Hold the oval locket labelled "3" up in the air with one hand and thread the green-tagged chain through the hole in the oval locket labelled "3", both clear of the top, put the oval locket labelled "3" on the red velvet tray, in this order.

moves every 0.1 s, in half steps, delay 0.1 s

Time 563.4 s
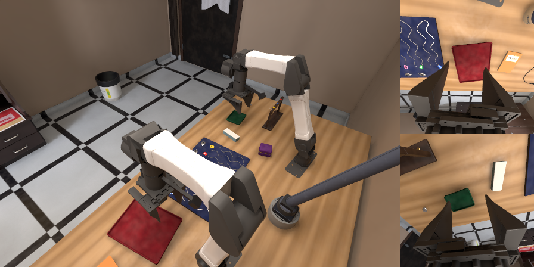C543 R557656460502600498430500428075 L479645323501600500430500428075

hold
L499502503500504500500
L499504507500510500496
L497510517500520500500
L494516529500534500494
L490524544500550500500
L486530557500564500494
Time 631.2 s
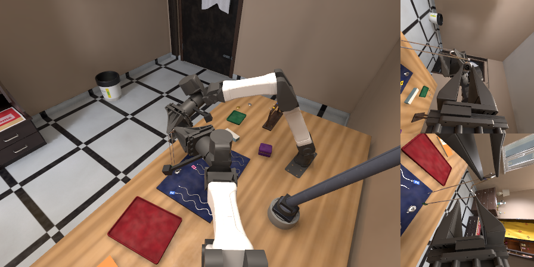C543 R476624381431531434464407494034 L482611376452501588500400501018

hold
hold
hold
hold
hold
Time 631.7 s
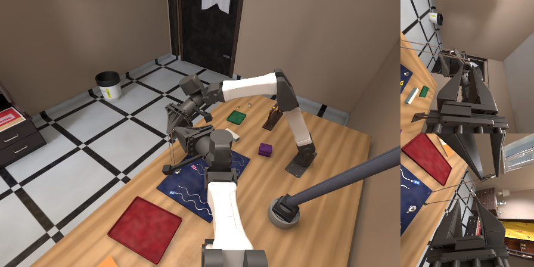C543 R476624381431531434464407494034 L482611376452501588500400501018

hold
hold
hold
hold
hold
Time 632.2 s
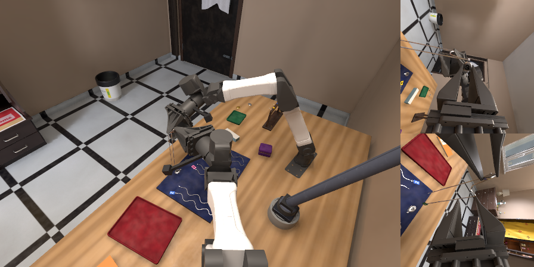C543 R476624381431531434464407494034 L482611376452501588500400501018

hold
hold
hold
hold
hold
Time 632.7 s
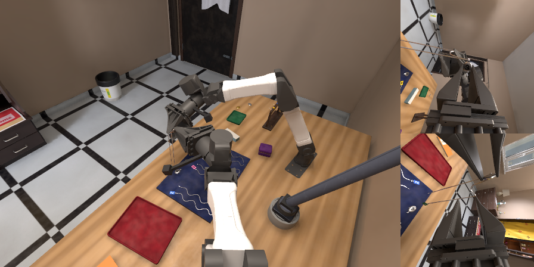C543 R476624381431531434464407494034 L482611376452501588500400501018

hold
R498502496 L498496496
R495502494501500502497 L494496492499498498500
R488502488503500503500 L490496483496498495500
R481502482505502506500 L484496474491498495500
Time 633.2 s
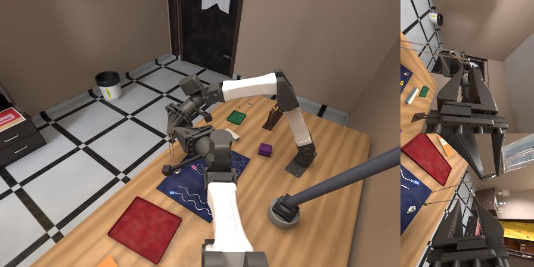C543 R475624380431531435464407494031 L481611375451502587499400502018

R473502475506502508500 L478494462488496492500
R468500468509504511496 L474492453486494489500
R459496459511504515500 L466494441483494486500
R452496452514504516500 L462494432478494486500
R448496445515506518500 L456498423475492485500
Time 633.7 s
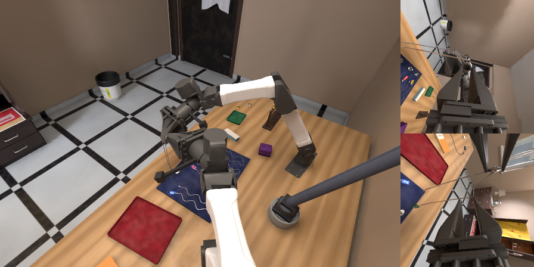C543 R469624373427530438471405489027 L475610365449516585491401514018

R448498440515506519497 L454498420475492483500
R449498437516506521500 L452498419475492483500
R449498437516506521497 L452496419476492482500
R449498437518506520500 L454496418477492484500
R450498435519506522500 L454498418479492483500
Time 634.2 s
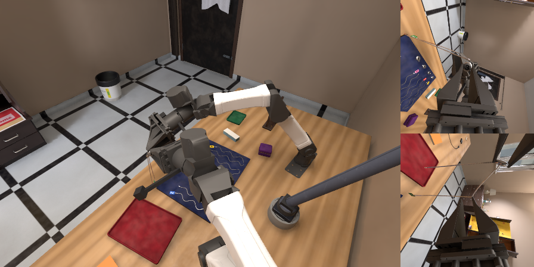C543 R458624361420526445484404478021 L465611348448538576478408531018

R456500437519506522500 L455502421480494485500
R459504440518506520496 L457502425483494488500
R463506444515506518500 L461500434486494489500
R468506449514506516500 L467500442487494491500
R474508457510504513500 L473500455490496493500
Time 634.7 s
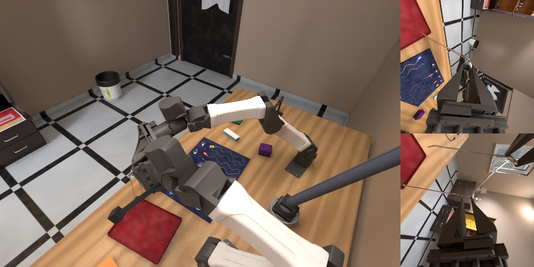C543 R450624348415520452497406467017 L456611333449553568468415542018

R478506466509504511500 L479502463492496493500
R485506476 L484502474494498496500
R488506483504502505500 L490500483497498497500
hold
R497506493503500501500 L498498496
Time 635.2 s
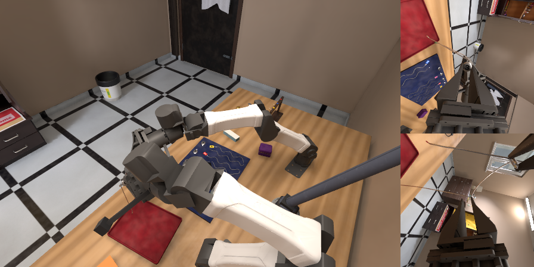C543 R446624344413517454502407463017 L453612327450557565465418545018

R498506496
hold
hold
hold
hold
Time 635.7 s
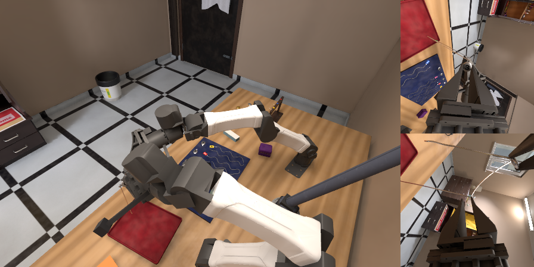C543 R446624344413517454502407462017 L453612327450557565464418545018

hold
hold
hold
R498512496 L500504500497500497500
R498518496501498497500 L502512499491500495500
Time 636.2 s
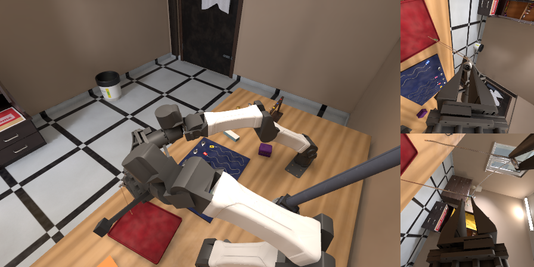C543 R446624344413517454502407462017 L453613327450558565464418545018

R499528498503494497500 L504528498484500490500
R500538496503492497500 L506542499479500483500
R502548499503488497500 L510560502472500478500
R504552505505488496500 L513574505466500474500
R507558510505486496500 L513584505463500471500
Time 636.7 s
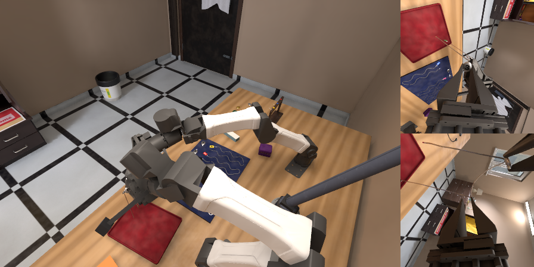C543 R447631343416519449502408461017 L454623327458573553454432557018

R507562510504486494500 L512590503462502469500
R511564510504484494500 L512592503464504468500
R517564508506484493500 L517594503464506468500
R521564508506482493500 L518594501465508467500
R523564507506482493500 L518592496465508467500
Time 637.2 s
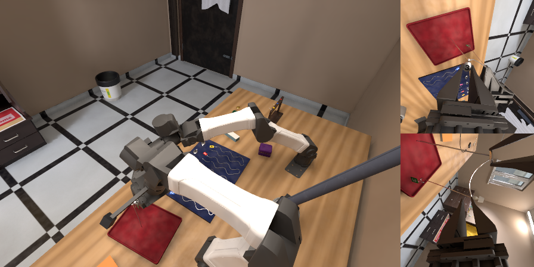C543 R450642345423524441503409458017 L457642328478592532444461573018

R523556507506482493500 L519590493467508471500
R523550507504482494500 L521586497470510474500
R525548506504484494500 L524584495475512479500
R527552507506484493500 L524582495478510481500
R532556507506484493500 L524580495483510488500
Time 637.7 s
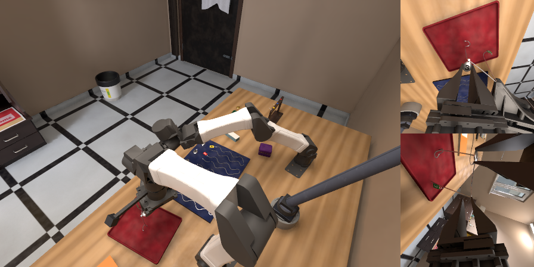C543 R455652346432530433505411456017 L461660328497599513444487582018

R534552507504486494500 L523576498487510491500
R532546507504488494500 L526570499490510493500
R528536505503490497500 L528564498493508494500
R521518503503492501500 L529556500496506495500
R517508503501494502500 L529548502497504497500
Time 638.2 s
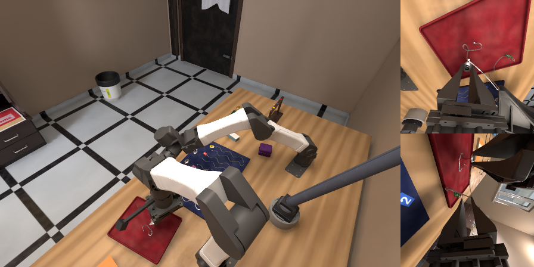C543 R461663347440535428504412453017 L466674328503600507449495586018

R512502503 L528542503
R508500503 L526536504
R506500504 L519532502
L512526503
L507520501
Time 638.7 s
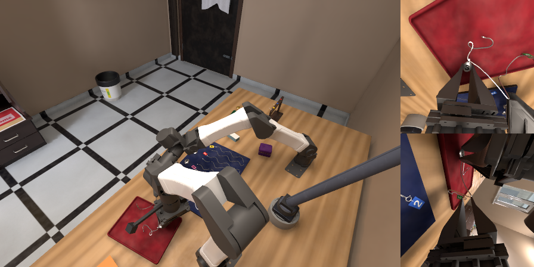C543 R463665347441535427505412453017 L471681329503600507450496587018

R502494504 L503514501
L502510499
hold
hold
hold
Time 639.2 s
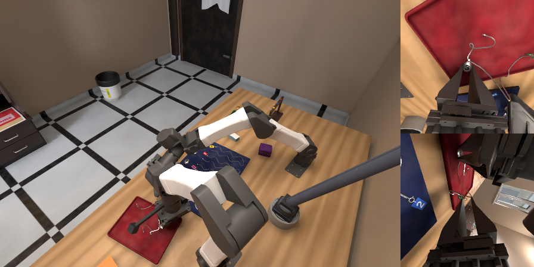C543 R463665347441535428505412453017 L471682329503600506450496586018

hold
hold
hold
hold
hold
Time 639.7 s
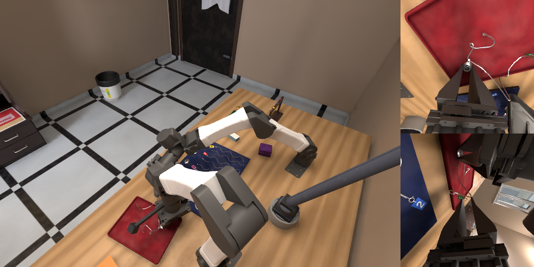C543 R463665347441535428505412453017 L471682329503600506450496586018

hold
hold
hold
hold
hold
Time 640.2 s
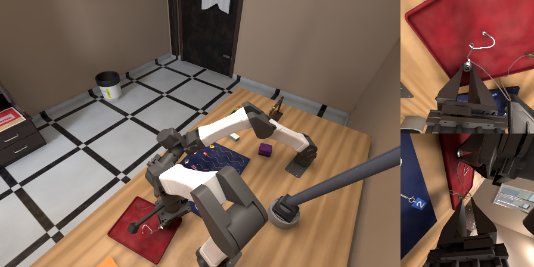C543 R463665347441535428505412453017 L471682329503600506450496586018

hold
hold
hold
hold
hold
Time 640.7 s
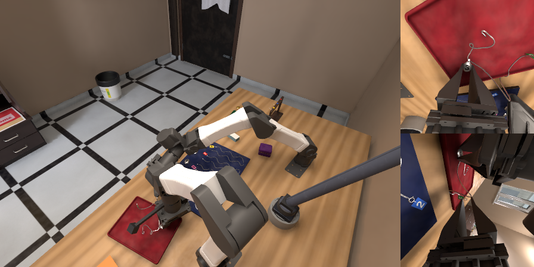C543 R463665347441535428505412453017 L471682329503600506450496586018

hold
hold
hold
hold
L502510499499500498514
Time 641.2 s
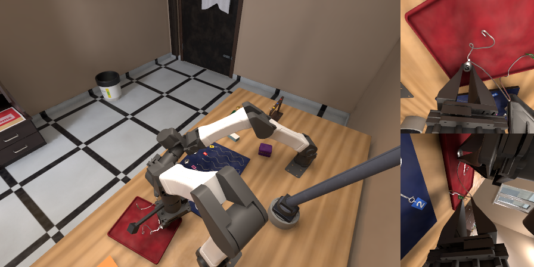C543 R463665347441535428505412453017 L471682329503600506450496586018

hold
hold
L500510504500502500500
L499508503
L498502501
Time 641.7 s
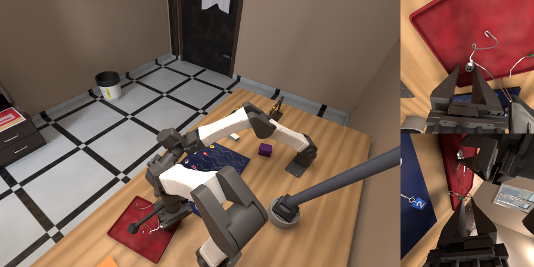C543 R463665347441535428505412453017 L471682328503600505450497586032

L498492501
L498476501502500499500
L494458501502494499500
L488442499503484501500
L480438496500468500500
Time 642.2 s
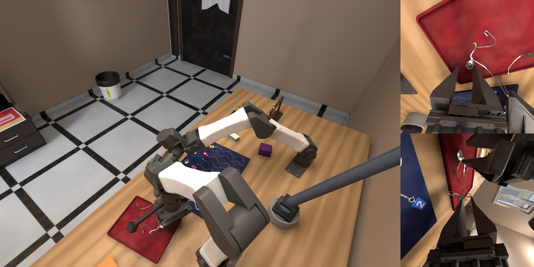C543 R463665347441535428505412453017 L471676328504600505447498585032

L476438491499450498500
L470440492498436496497
L466444493498424496500
L460452499498416495500
L457462507498414495500
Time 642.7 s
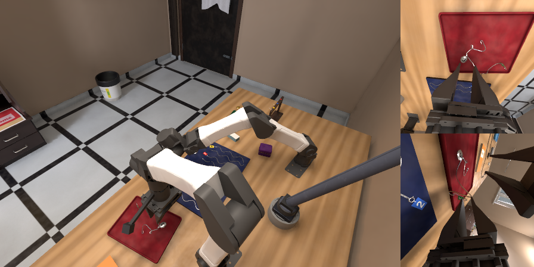C543 R463665347441535428505412453017 L464664327503600506415499552029

L453476517498414495500
L449488528498412495500
L447500538498412495500
L447508544498412495500
L454518549497414493497
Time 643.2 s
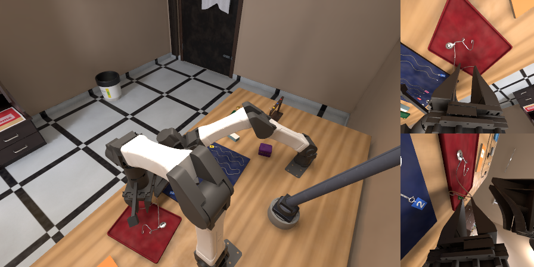C543 R463665347441535428505412453017 L453662332502600506400503491029

L464528552497414493500
L476534548497420493500
L485536544498428495500
L488532536498442496500
L491526528498458496500
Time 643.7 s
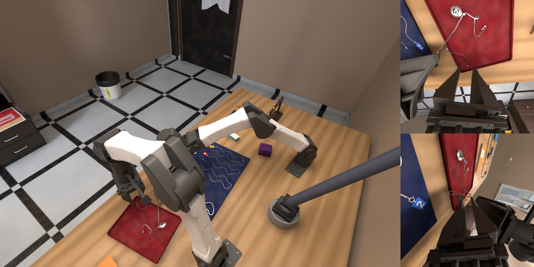C543 R463665347441535428505412453017 L448668343503600506421506439026

L496518520499476498500
hold
hold
L497502503502498499500
hold
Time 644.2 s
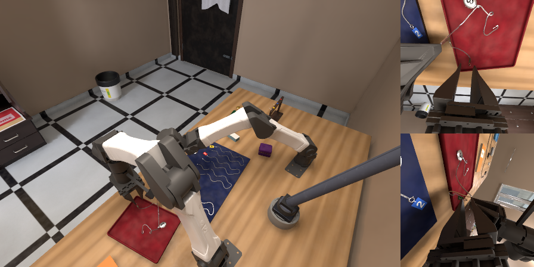C543 R463665347441535428505412453017 L448670344503600506428506431026

hold
hold
hold
hold
hold
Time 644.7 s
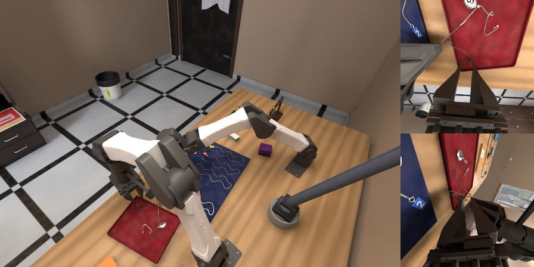C543 R463665347441535428505412453017 L448670344503600506428506431026

hold
hold
hold
hold
hold
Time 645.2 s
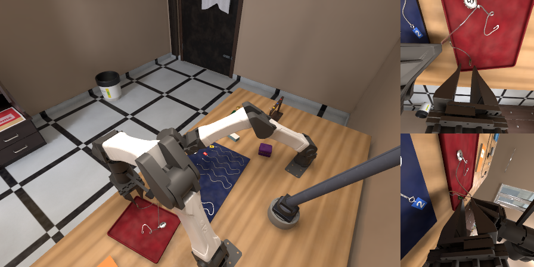C543 R463665347441535428505412453017 L448670344503600506428506431026

hold
hold
hold
hold
hold
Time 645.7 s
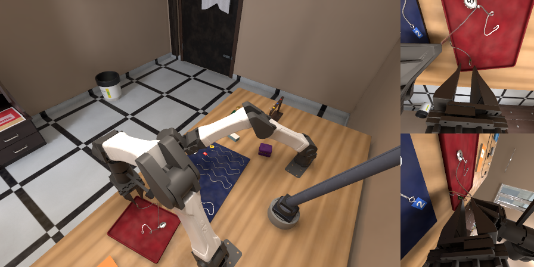C543 R463665347441535428505412453017 L448670344503600506428506431026

hold
hold
hold
hold
hold
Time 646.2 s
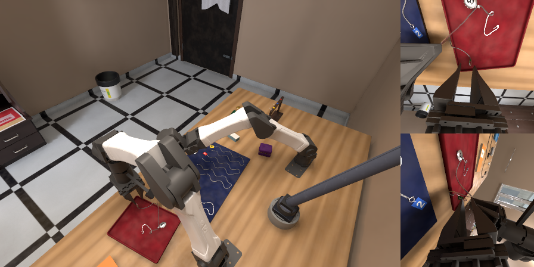C543 R463665347441535428505412453017 L448670344503600506428506431026

L495506502
L490510502
L487518501
L486526498
L488536499
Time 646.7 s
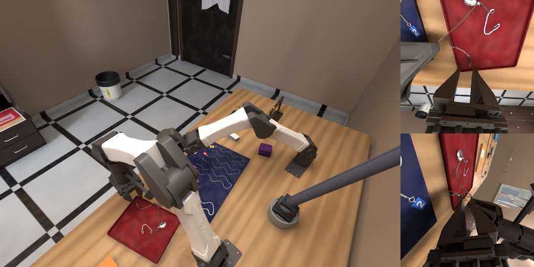C543 R463665347441535428505412453017 L446672344503600506428506431026

L493546499
L498544501
L500534500499500498500
L500520500
hold
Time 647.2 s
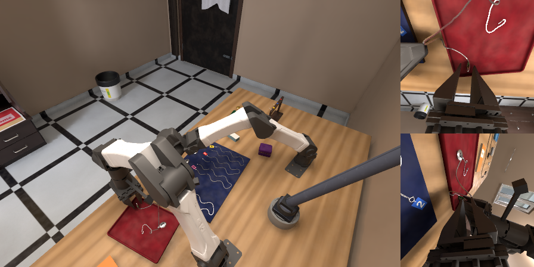C543 R463665347441535428505412453017 L445679345503600506428506431026

hold
hold
L502508499499500498497
L502510499499500498496
hold
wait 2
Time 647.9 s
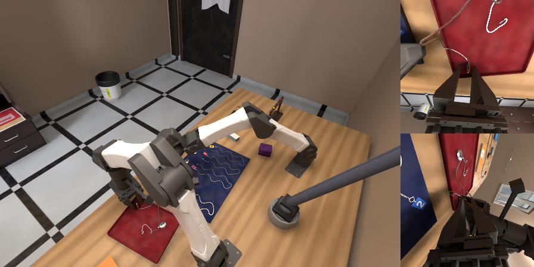C543 R463665347441535428505412453017 L445680345503600506428506431023

L502506499500500500497
hold
L501504497499500498497
hold
L500502500500500500497
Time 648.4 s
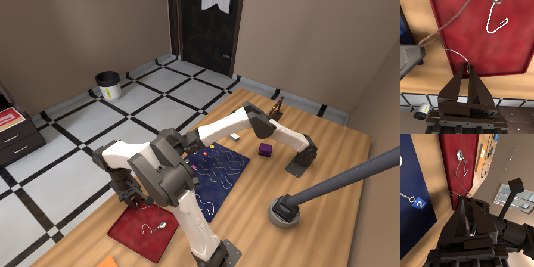C543 R463665347441535428505412453017 L445681344504600506428506431016

hold
L501502502500500500497
hold
L499502498500500500497
hold
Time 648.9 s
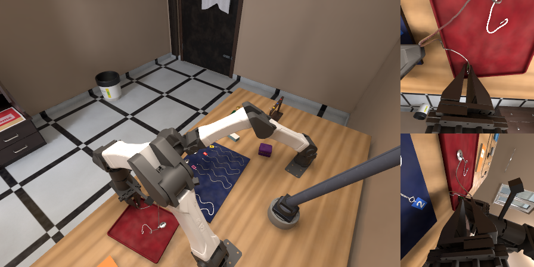C543 R463665347441535428505412453017 L445681345503600506428506431003

R503490501 L502502499500500500497
R505490498499504503500 L500500496
R511492495498510501500 L497498493
R518494487498518501500 L492496488
R528496474497522499500 L488494483
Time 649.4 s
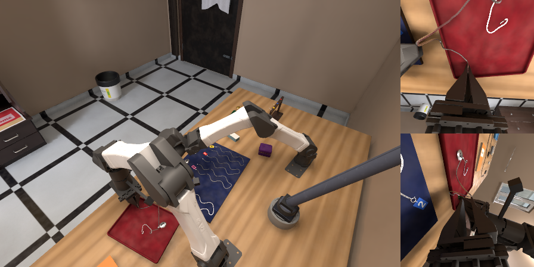C543 R464665347438535429503411454017 L445681344503600506428506431000

R536496464496526500500 L485490481
R540494462495530498500 L484488479
R541492464495532498500 L484488479
R538492467495532498500 L483486477
R536492468496530500500 L481486478
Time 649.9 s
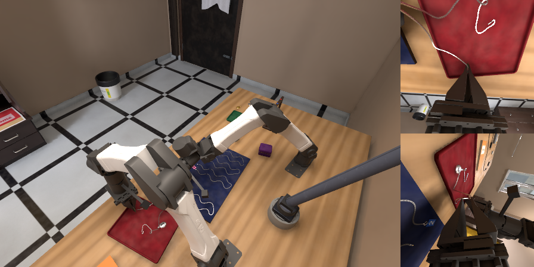C543 R472665339426535442492410456017 L442679340504600505428506431000

R531496472496526500500 L479486479
R526496475496520500500 L480488481
R521496479498514501500 L483490482
R517494484498510501500 L485492482
R514494487498508501500 L488494483
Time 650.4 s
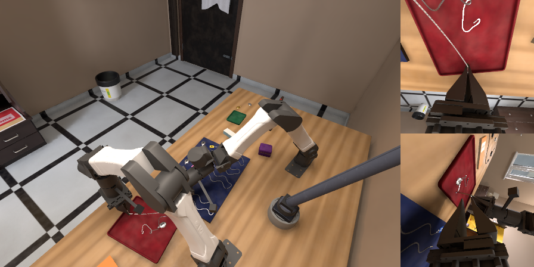C543 R477666334418535455484410460017 L439678335504600505428506431000

R511496486 L483496486
R512498483497502499500 L478498486
R515496484499502498500 L476500487
R514496487 L479500488
R509494491500504500500 L484498490
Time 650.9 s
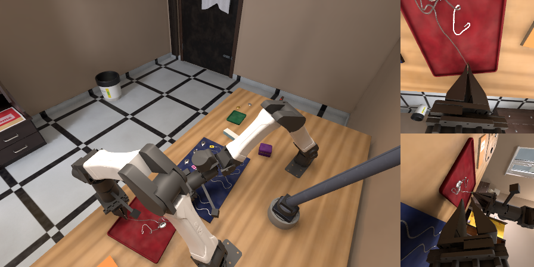C543 R479666332416535458482410461017 L437678331504600505428507431000

R506494495498504501500 L486500493
R504496498 L489502496
L492502497
L495500498
hold
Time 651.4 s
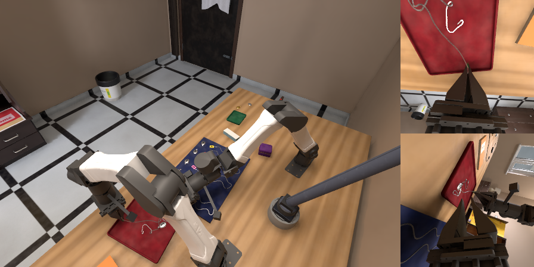C543 R480666332416535459481409462017 L435677330503600505428506431000

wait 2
L499502498
L502504499
L510508498
L516510493
L520510491
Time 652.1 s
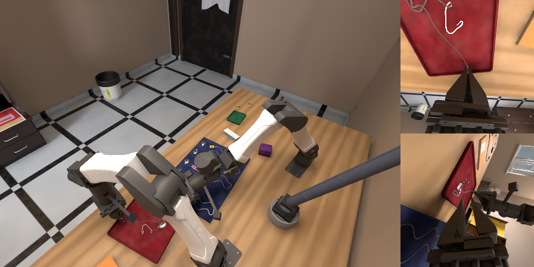C543 R480666331416535459481409462017 L436679329504600505428506431000

L521510493
L516508493
L515506493
L510504498
hold
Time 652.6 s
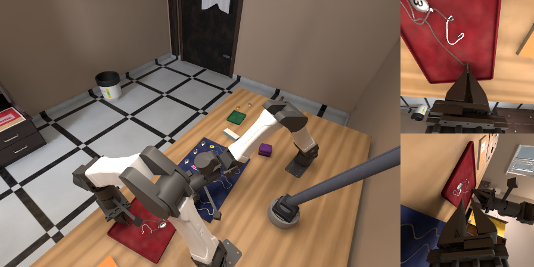C543 R480666331416535459481409462017 L440681328503600505428506431000

hold
hold
L501498502500500500537
hold
hold
hold
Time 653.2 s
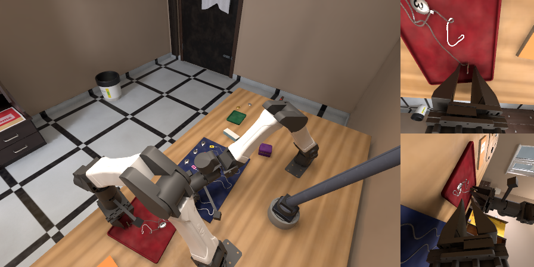C543 R480666331416535459481409462017 L440681328504600505428506431037

hold
R503488503 L498494501
R508482507499502503508 L496490502
R519470513500502500500 L497478503
R531456523500502500510 L501464502501500502503
R541442543502504495500 L506448499
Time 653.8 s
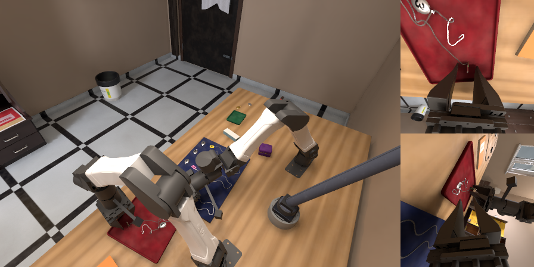C543 R482663333416535459481410462035 L440679328504600505428506431039

R551434564504508489509 L513434494501500502506
R560432583507512481500 L520420491
R568434590511514475506 L527412488503500501505
R568440586512514473500 L529416482
R563448575512514473500 L530428484
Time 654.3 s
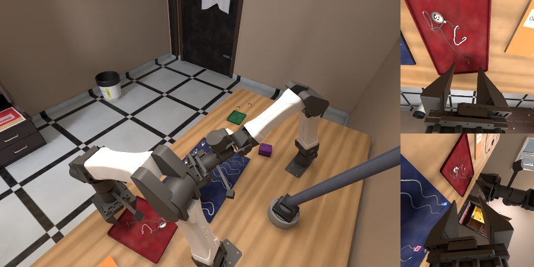C543 R493649348417545467469414460050 L444664326504600506428507431051

R550464556509512476500 L524444485500500500500
R535474539506508484500 L516458491
R519480522 L508474494
R506484513502504499503
hold
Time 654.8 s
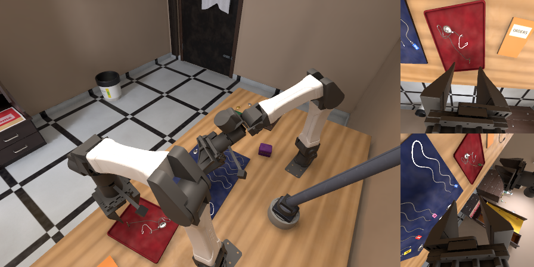C543 R502644357423558474455421458050 L448655323504600505428507431051

hold
hold
hold
hold
hold
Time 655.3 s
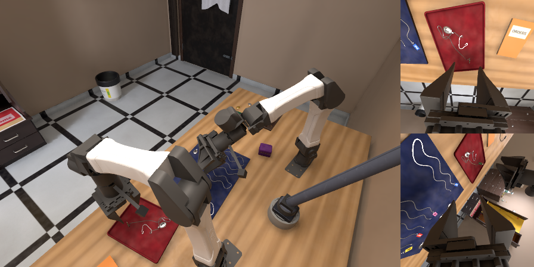C543 R502644357423558475455422458053 L448655323504600505428507431051

hold
hold
hold
hold
